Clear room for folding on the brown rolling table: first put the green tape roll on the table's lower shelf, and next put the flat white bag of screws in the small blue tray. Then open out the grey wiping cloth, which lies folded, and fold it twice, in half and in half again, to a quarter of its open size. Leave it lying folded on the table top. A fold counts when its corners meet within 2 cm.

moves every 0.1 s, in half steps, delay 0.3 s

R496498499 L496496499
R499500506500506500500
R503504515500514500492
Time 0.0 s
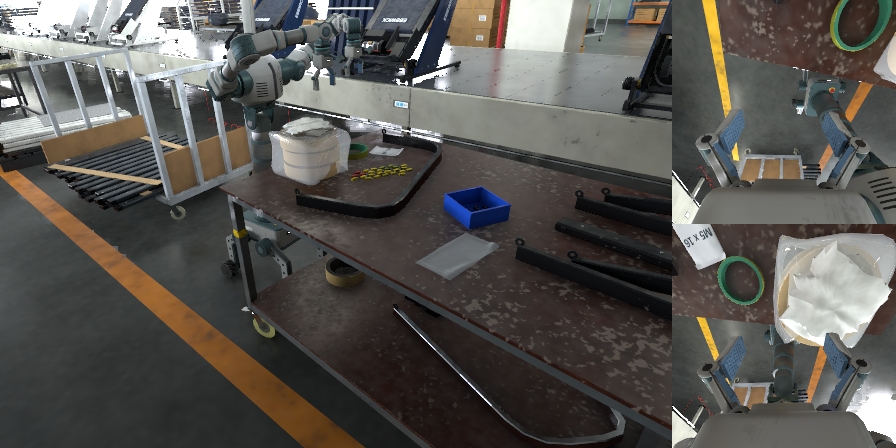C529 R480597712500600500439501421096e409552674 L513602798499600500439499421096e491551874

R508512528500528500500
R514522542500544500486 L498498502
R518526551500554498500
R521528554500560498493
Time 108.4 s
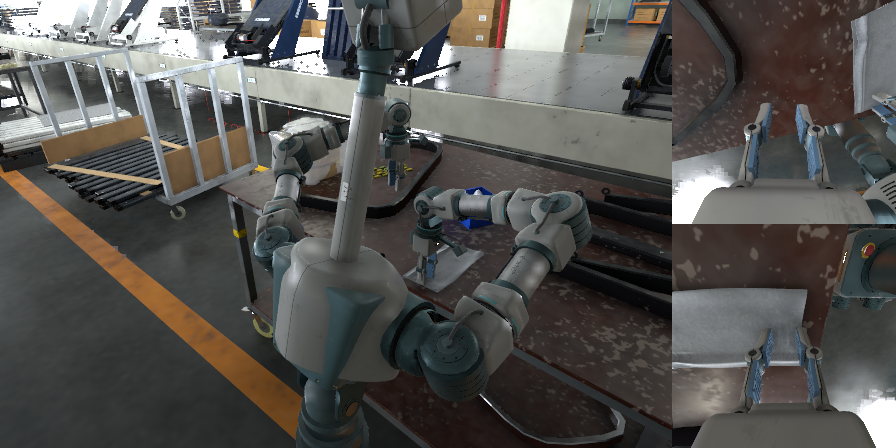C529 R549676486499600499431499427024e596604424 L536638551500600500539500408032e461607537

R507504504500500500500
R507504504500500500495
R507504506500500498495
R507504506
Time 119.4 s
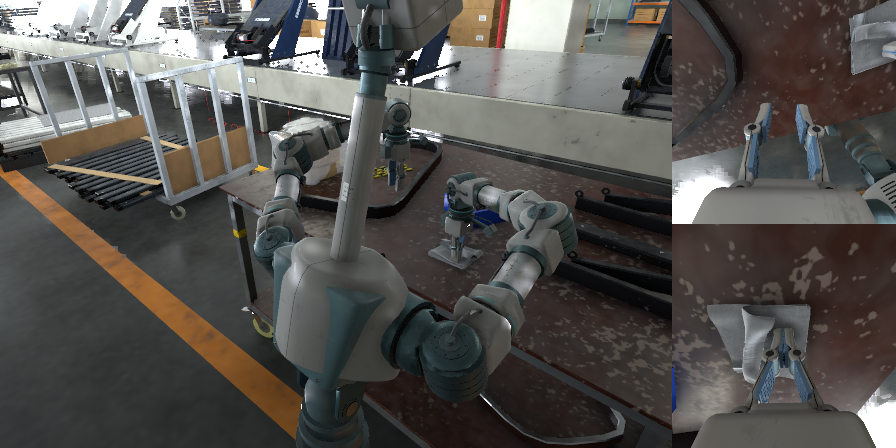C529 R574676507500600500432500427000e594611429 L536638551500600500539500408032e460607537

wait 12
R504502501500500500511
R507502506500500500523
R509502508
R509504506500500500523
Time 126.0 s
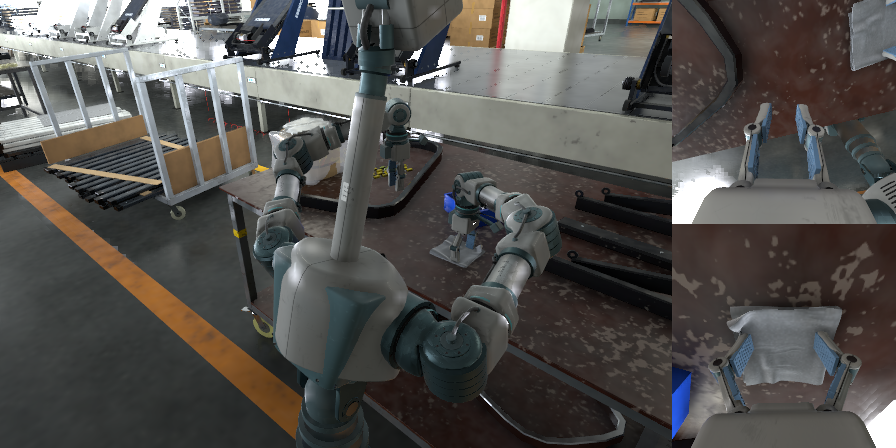C529 R581678514500600499432500426083e590616435 L536638551500600500539500408032e460607537

R501494494
R500486490
R504482482
R507482477
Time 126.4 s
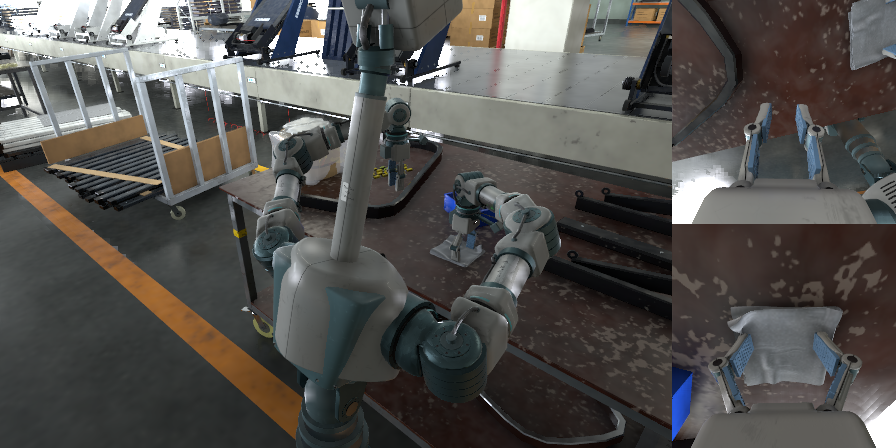C529 R581678514500600499432499426083e590616435 L536638551500600500539500408032e460607537

R514488474502500500500
R519496477
R517506487
R511512498
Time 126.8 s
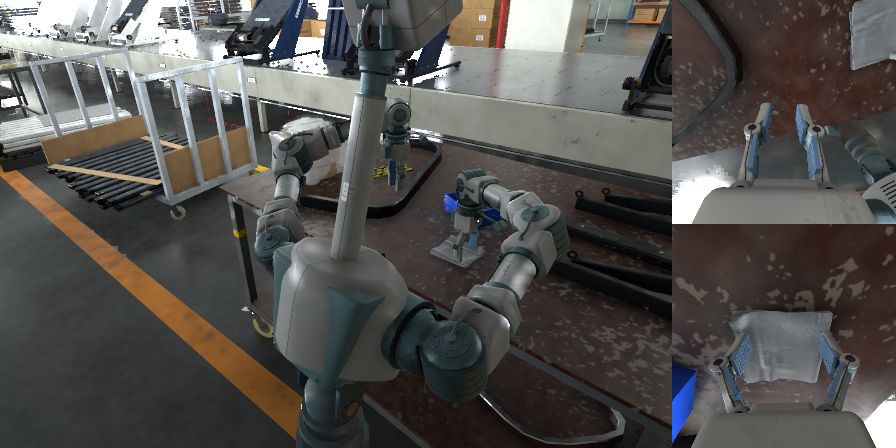C529 R582676511501600500432500427084e592614432 L536638551500600500539500408032e460607537

R506512501
R502510498
R501506496
hold
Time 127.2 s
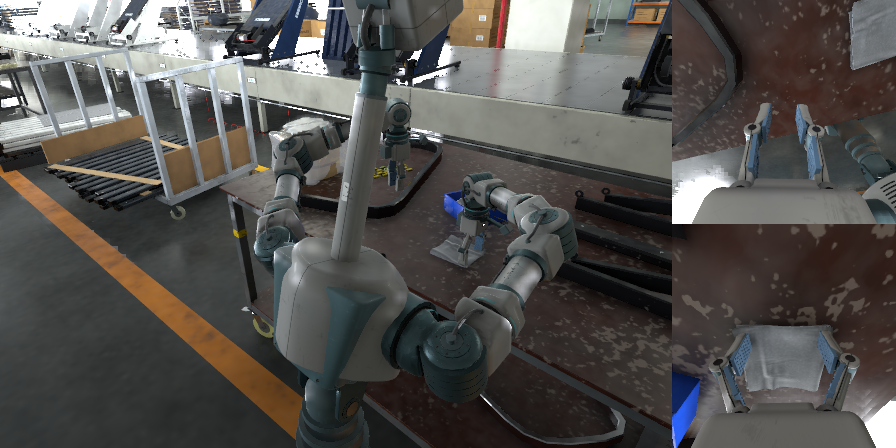C529 R586678510500600500432500427084e595615430 L536638551500600500539500408032e460607537

hold
R500488498
R500468498
R500442498
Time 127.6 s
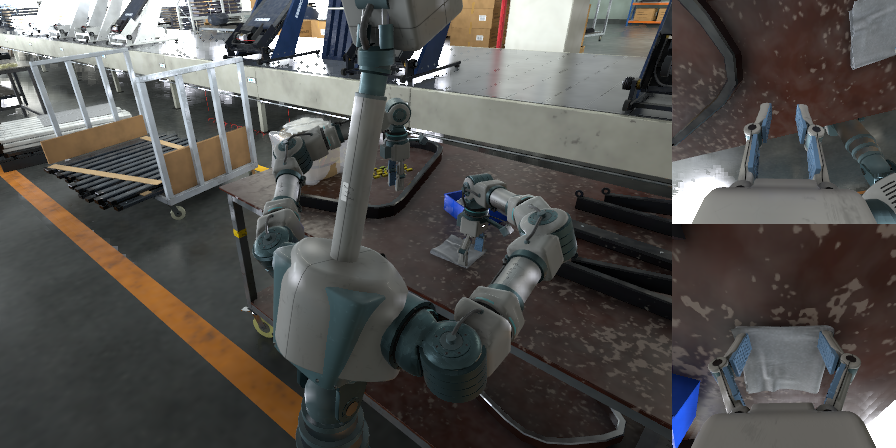C529 R586678510500600500432500427085e595615430 L536638551500600500539500408032e460607537

R497424493500500500494
R497422477
R494428458500500500483e508456471
R492434433e525454448
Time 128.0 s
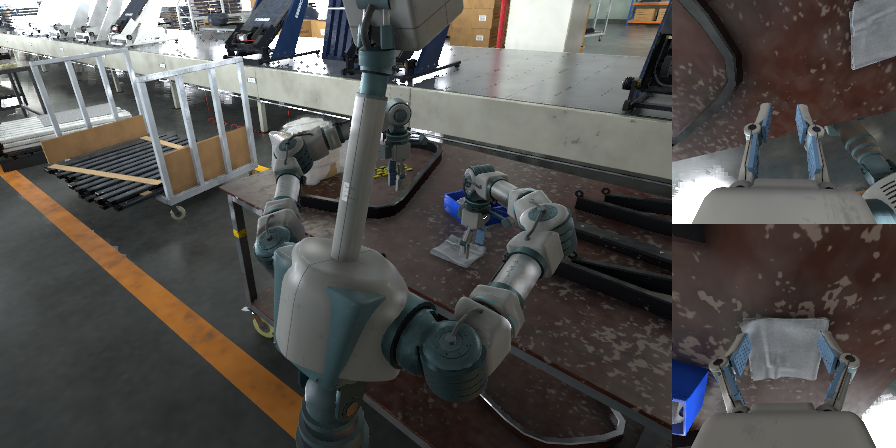C529 R586668510500600500432500427083e594610429 L536638551500600500539500408032e460607537

R487436414500500500484e534458434
R487438405e533462429
R489440408498500502489
R489450424
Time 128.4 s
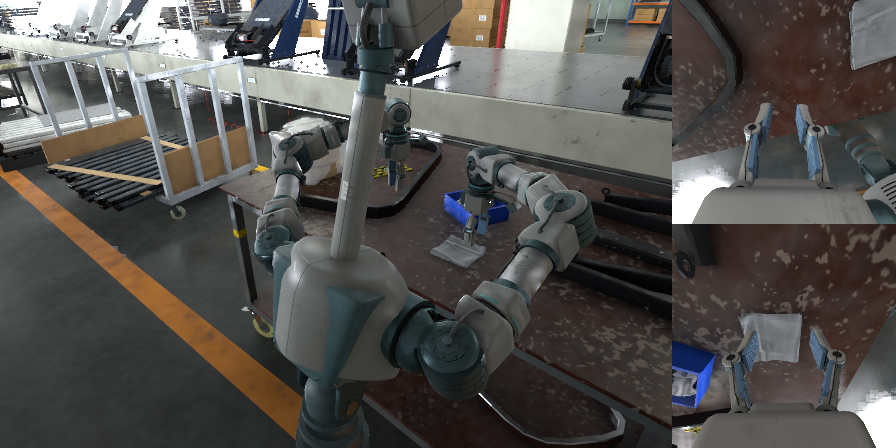C529 R584655500501600501432501426064e597602422 L536638551500600500539500408032e460607536

R491464445
R494482470
R498494489
hold
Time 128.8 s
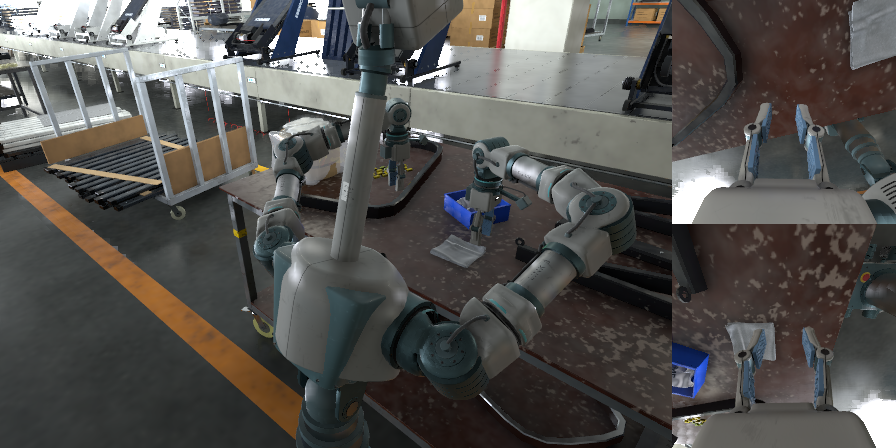C529 R581644482501600501432501426048e603594406 L536638551500600500539500408032e460607537

hold
hold
hold
hold
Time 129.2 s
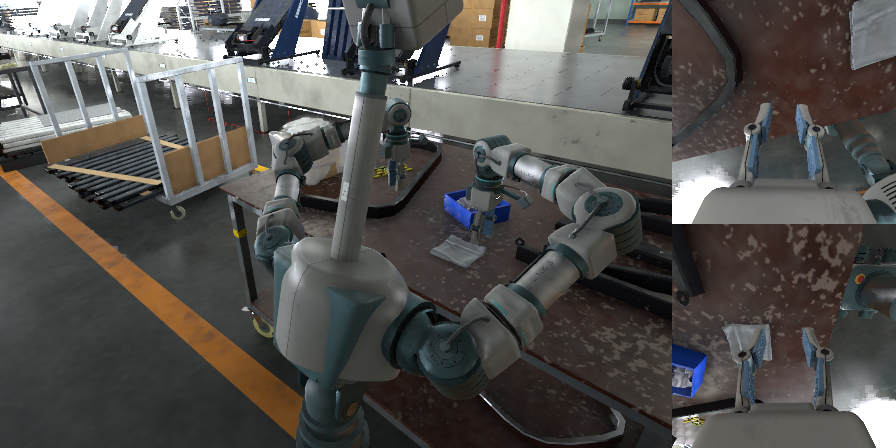C529 R581642480500600500432500426048e604593403 L536638551500600500539500408032e460607537

hold
hold
hold
hold
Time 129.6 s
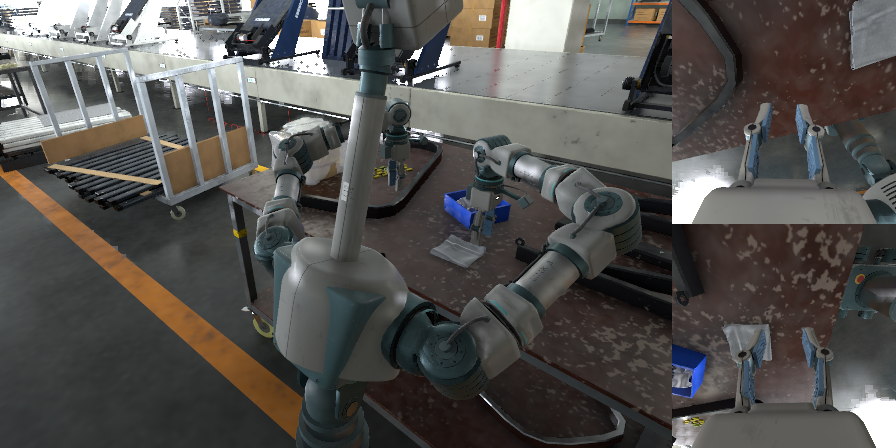C529 R581643480500600500432500426048e604593404 L536638551500600500539500408032e460607537

hold
hold
hold
hold
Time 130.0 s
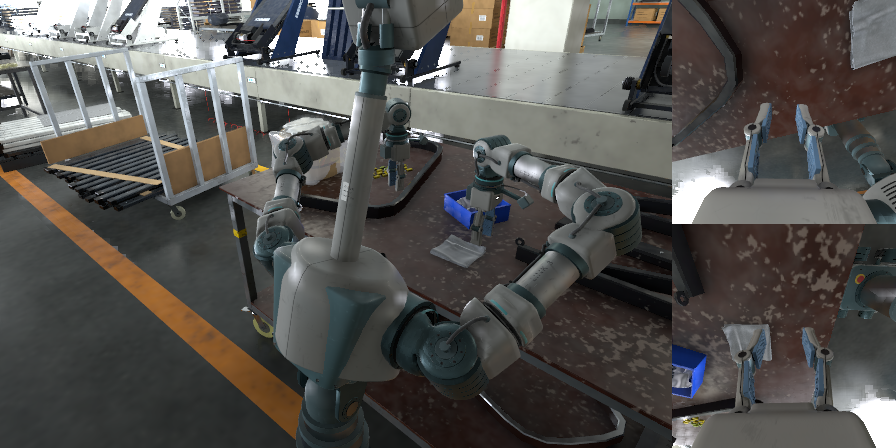C529 R581643480500600500432500426048e604593404 L536638551500600500539500408032e460607537

done
